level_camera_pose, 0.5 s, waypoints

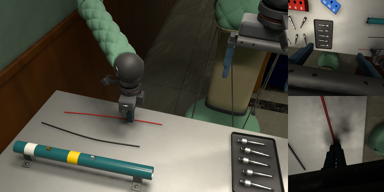R -42 652 644, 0 100 0, 19 0 98, 4. L 230 322 433, 0 100 0, -93 0 37, 110. Camera 1515, 0 65 76, 100 -1 0
R490663411500600500519500598004 L557581358500600500407500537110

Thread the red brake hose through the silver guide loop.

R488646410500600500519500598000
